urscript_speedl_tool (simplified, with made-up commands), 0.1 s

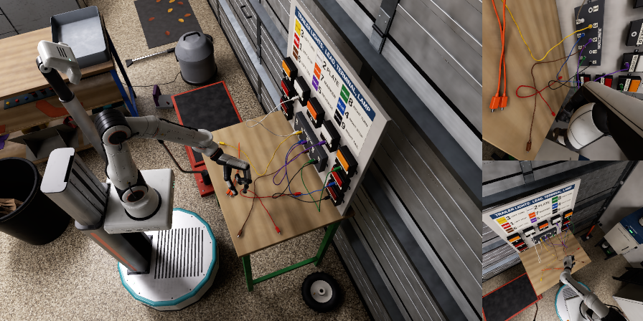R -83 1414 727, 11 69 -71, 95 13 27, 8, tips 21 45 177, 22 88 178, 9 61 105, -14 57 94, -30 56 84. Base. Camera 1564, -5 85 53, 100 5 0

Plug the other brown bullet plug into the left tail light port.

speedl(in_tool([-0.053, -0.020, 0.113, 0.47, -0.12, 0.52]), a=5)
rq_move(239)
set_thumb([0.000, 0.000, 0.000])
set_index([0.000, 0.000, 0.000])
set_middle([0.000, 0.000, 0.000])
set_ring([0.000, 0.000, 0.000])
set_little([0.000, 0.000, 0.000])
set_base([0.000, 0.000, 0.00])
